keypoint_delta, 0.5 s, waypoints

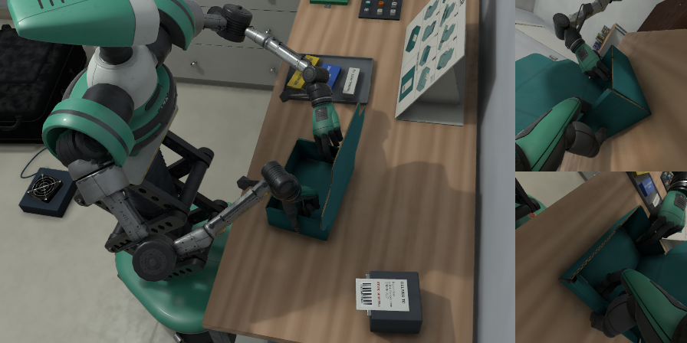R -29 1259 791, 11 90 -42, 33 37 87, 33, tips 16 25 123, 23 75 125, 6 72 124, -10 40 65, -22 39 59. L 65 1258 1012, 29 89 -35, 15 32 94, 3, tips 18 -48 118, 23 -64 126, 10 -68 125, -10 -42 55, -22 -42 51. Base. Camera 1290, -9 79 61, 99 11 0

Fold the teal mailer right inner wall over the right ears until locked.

R501502502510511527488487470t503539485i498476494m499477492r500500494l501500496 L501502502499500496500503505t507479487i497518494m495524487r499499501l500500500 B500500500
